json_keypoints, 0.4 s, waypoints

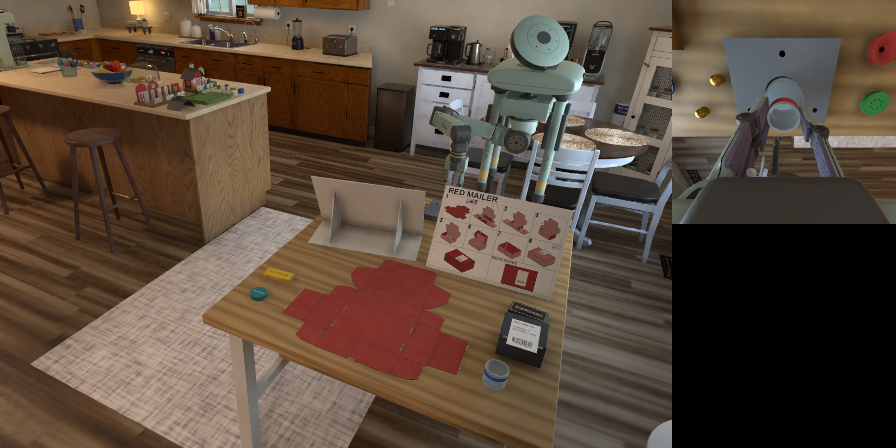R 595 -179 123, 0 0 -100, 2 -100 0, 38. Base. Camera 2434 225 927, -78 -41 -48, -47 88 2
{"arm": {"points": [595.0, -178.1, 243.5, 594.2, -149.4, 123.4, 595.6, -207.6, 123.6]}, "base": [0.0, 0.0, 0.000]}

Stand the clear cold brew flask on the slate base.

{"arm": {"points": [595.2, -176.1, 235.3, 594.5, -151.5, 115.2, 595.7, -201.5, 115.4]}, "base": [-0.1, -0.1, 0.000]}
